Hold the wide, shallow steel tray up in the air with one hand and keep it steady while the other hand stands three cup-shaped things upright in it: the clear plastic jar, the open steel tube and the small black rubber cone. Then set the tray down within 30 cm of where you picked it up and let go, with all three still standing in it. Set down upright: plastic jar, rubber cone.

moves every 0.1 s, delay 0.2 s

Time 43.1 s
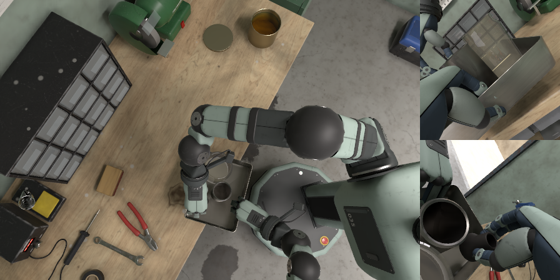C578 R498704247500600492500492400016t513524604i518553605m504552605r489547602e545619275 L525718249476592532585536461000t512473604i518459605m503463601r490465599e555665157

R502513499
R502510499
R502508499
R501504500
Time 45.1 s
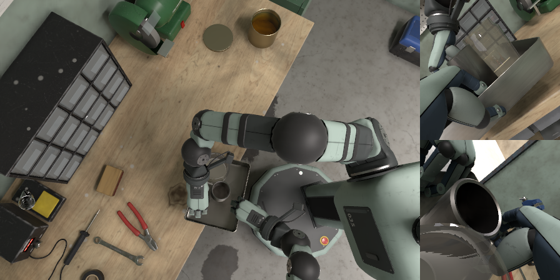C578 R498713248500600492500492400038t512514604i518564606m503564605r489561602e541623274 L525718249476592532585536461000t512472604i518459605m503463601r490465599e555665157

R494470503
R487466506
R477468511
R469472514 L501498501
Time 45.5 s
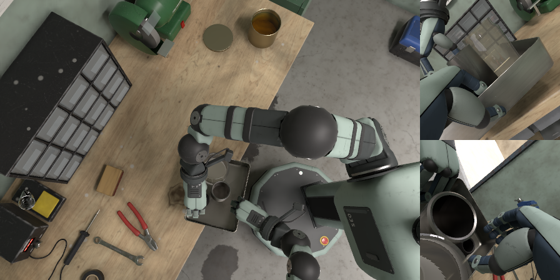C578 R495702249500600493500493400038t512514604i518565606m503564605r489565602e545619278 L525718249476592532585536461000t512472604i518459605m503463601r490465599e555665157

R467476515e484518535 L499501510501502501500e498509504
R469477514e484522535 L497505520501504501500
R475480512 L496508528501506501500t502471486m501505497r501503499
R481484510 L496509533501507501500
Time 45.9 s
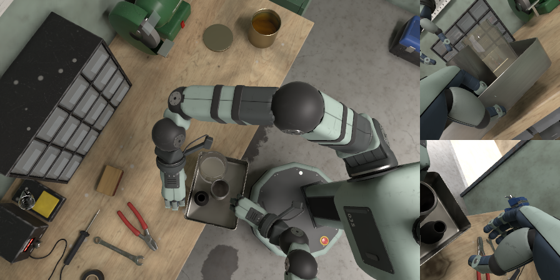C578 R483692254501600493501493400038t512514604i518565606m503564605r489565602e541623288 L524719252477592533584536460000t513472604i518459605m503463601r490466598e554667157

R491490505 L496510535501507500500
L495510534501507500500
Re498503499 L494510534502507500500e497513526
Re498503499 L494510533502507501500m501504497r502503499e498514526
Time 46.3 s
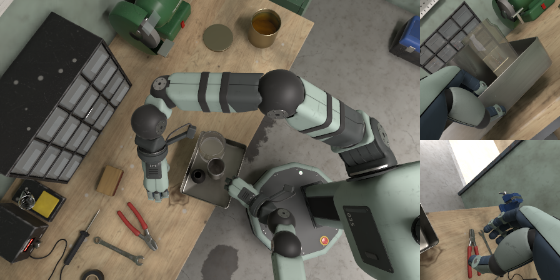C578 R475687258500600493500493400038t512514604i518565606m503564605r489565602e536631297 L522725266482592534581534451000t513472604i518459605m504462601r490466599e552671167

L496509530501506501500e499510525
Re496505501 L497506524501505501500e500508522
L499502513t501471486m500503498r499501498
hold
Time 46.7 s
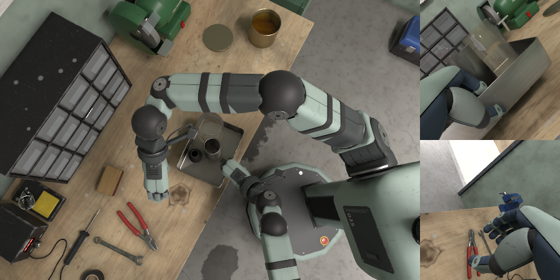C578 R475687258500600493501493400038t512514604i518565606m503564605r489565602e536631296 L519731281487592536576533444000t513472604i518459605m504462602r492465600e551676180

R503499498
L502496499
hold
L501497500
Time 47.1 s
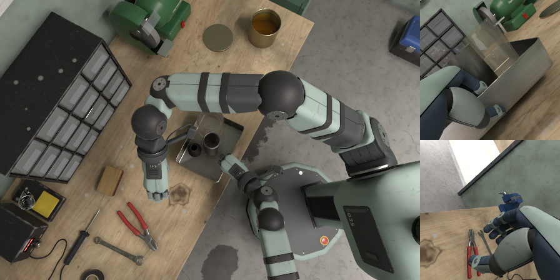C578 R475687258500600493501493400038t512514604i518565606m503564605r489565602e536631296 L519731282487592537575533443000t512472604i518459605m504462602r490465599e551677181

hold
R502500499 Lm500504497r501503499
hold
Lm501506496
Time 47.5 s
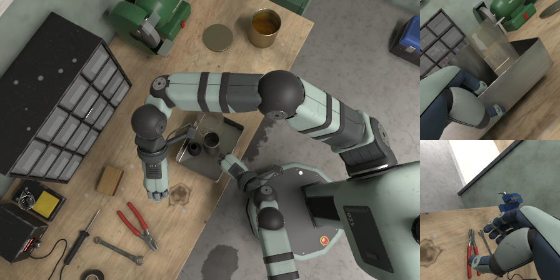C578 R475687258500600493501493400038t512514604i518565606m503564605r489565602e536631296 L518731282487592537575533443000t512472604i518459605m504462602r490465599e551677181

Li498514493m502507495r501503498
hold
Lm501505497
L502502499502500502500
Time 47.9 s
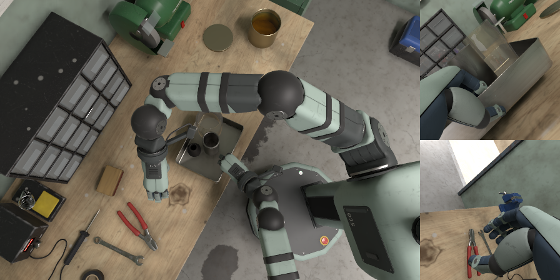C578 R475687258500600493501493400038t512514604i518565606m503564605r489565602e536631296 L518731282487592537575533443000t512472604i518459605m503462601r490465599e551677181

L503509498504500503500
L503513497504500503500
L502512498503500503500
L501509499502500502500
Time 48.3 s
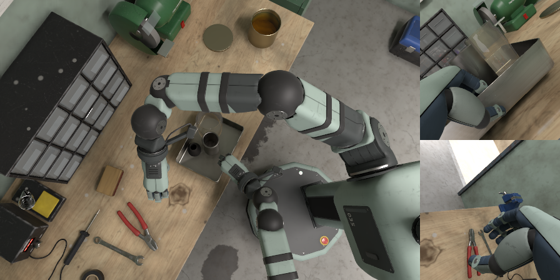C578 R475687258500600493501493400038t512514604i518565606m503564605r489565602e536631296 L519735282486591539575536444000t512472604i518459605m503462602r490465599e551680180

L502508499
L503506499
L502502499
hold
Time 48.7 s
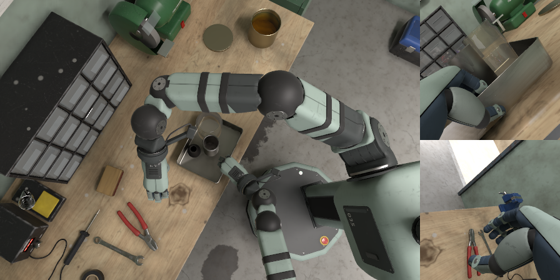C578 R475687258500600493501493400038t512514604i518565606m503564605r489565602e536631296 L519739282485590540575537445000t512471604i518459605m503462602r490465599e551682180

hold
L501501500500500500500t500479492i498511495m501505497
Lt500492498i499504499m500502499r500501500
L502502499t500501500i500499500m500499500r500499500
hold
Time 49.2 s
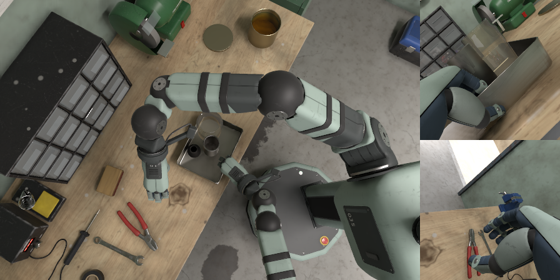C578 R475687258500600493501493400038t512514604i518565606m503564605r489565602e536631296 L519739282485590541575537445000t513471604i518459605m503462602r490465599e551682180

Lt500500499i500498500m500499500r500499500
L502501498t500500499i500500499m500498500r500498500
Lt500501499i500498498m499497500r499496500
L502500498t499505500i500490498m499490501r499491501
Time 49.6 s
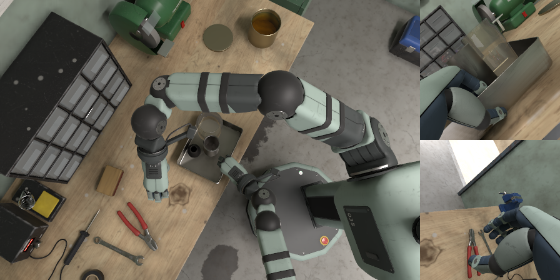C578 R475687258500600493501493400038t512514604i518565606m503564605r489565602e536631296 L518740282485590541575537445003t513475604i518456606m503461602r490464599e551683181

L502498499t499509501i501484498m500488502r499483502
L502496499500500500500t500506501i500487500m500487503
L502488499t500502500i499494501m501491502
L502478499t500498500r500494501e499491497
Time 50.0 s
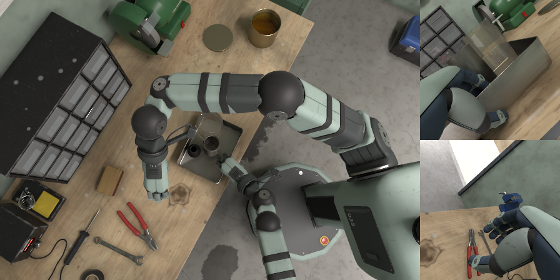C578 R475687258500600493501493400038t512514604i518565606m503564605r489565602e536631296 L519739282485590541575537445020t512481604i519446604m502450603r489451601e551682180

L503468499m501497501e499487496
L504462498
L512463494t500499500
L521469489
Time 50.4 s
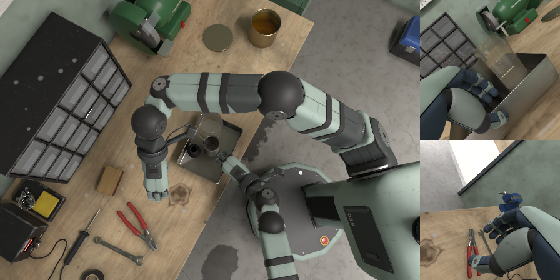C578 R475687258500600493501493400038t512514604i518565606m503564605r489565602e536631296 L519729282485590541575537445025t512480604i518442605m503443605r489443602e551679179

L529477485
L533483484
L531489485e500496490
L525491488
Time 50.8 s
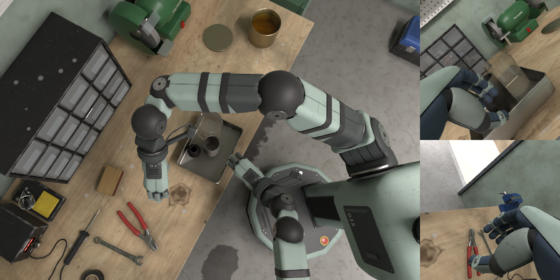C578 R475687258500600493501493400038t512514604i518565606m503564605r489565602e536631296 L529718277485590541574537445024t512479604i518442605m504442605r489443602e551670175

L515495493
hold
hold
hold
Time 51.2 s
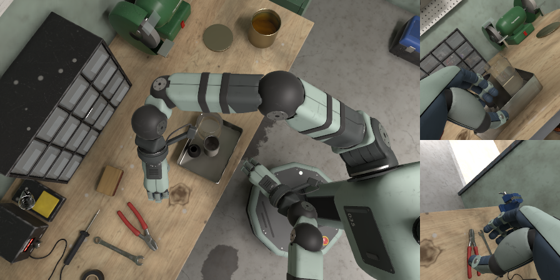C578 R475687258500600493501493400038t512514604i518565606m503564605r489565602e536631296 L537715273485590541574538445024t512479604i518443605m504442605r489443602e551668172

hold
hold
hold
hold
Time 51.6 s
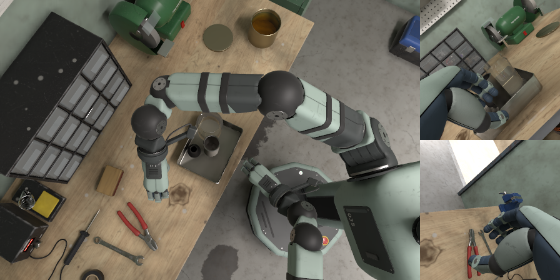C578 R475687258500600493501493400038t512514604i518565606m503564605r489565602e536631296 L537715273485590541574537445024t512479604i518443605m504442605r489443602e551668172

hold
hold
hold
hold
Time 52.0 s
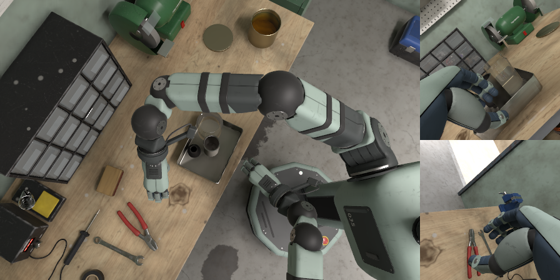C578 R475687258500600493501493400038t512514604i518565606m503564605r489565602e536631296 L537715273485590541574537445024t512479604i518443605m504442605r489443602e551668172

done
